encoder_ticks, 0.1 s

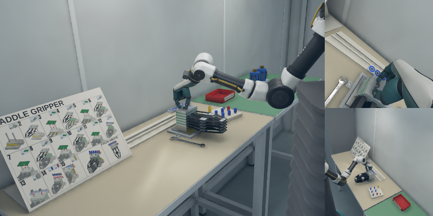R joints 23 10 90 -8 -80 26, 548 -340 979, -1 -1 -100, 88 -47 0, 9, tips 14 31 124, 15 65 125, 6 45 62, -10 43 56, -22 42 51. Torso joints 463. Base. Camera 383 853 1394, 20 -92 -33, -98 -19 -7
2313,2157,3071,1963,1134,2340,9,14,31,124,15,65,125,6,45,62,-10,43,56,-22,42,51,463,0,0,2048

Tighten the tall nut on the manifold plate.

2301,2266,3101,2282,1163,2029,9,14,31,124,15,65,125,6,45,63,-10,42,56,-22,42,51,463,0,0,2048
